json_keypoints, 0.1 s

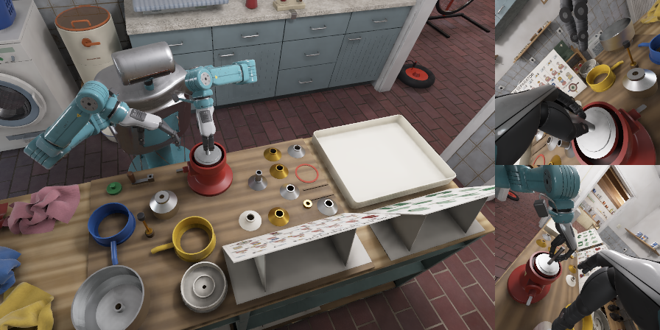R 558 -121 1095, 11 13 -99, 64 75 17, 96, tips 15 -12 123, 21 106 124, 4 106 125. L 589 29 1010, 1 0 -100, -96 29 -1, 7, tips 15 -36 124, 24 -58 125, 6 -59 126. Base. Camera 1196 -289 1767, -47 40 -79, 60 80 4
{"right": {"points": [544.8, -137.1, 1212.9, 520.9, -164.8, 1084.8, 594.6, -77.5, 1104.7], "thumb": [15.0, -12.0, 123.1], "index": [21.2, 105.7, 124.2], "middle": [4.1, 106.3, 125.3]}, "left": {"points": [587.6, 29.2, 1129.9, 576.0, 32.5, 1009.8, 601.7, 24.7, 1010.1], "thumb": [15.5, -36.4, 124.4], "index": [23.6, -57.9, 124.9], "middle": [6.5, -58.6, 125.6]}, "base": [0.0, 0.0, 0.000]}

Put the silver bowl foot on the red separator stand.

{"right": {"points": [544.9, -137.0, 1213.0, 521.0, -164.7, 1084.9, 594.7, -77.4, 1104.7], "index": [21.2, 105.6, 124.3]}, "left": {"points": [589.8, 29.9, 1128.9, 580.9, 33.9, 1008.9, 598.8, 25.0, 1009.0], "thumb": [15.7, -54.2, 118.1], "index": [21.9, -50.0, 122.0], "middle": [5.9, -48.2, 120.6]}}
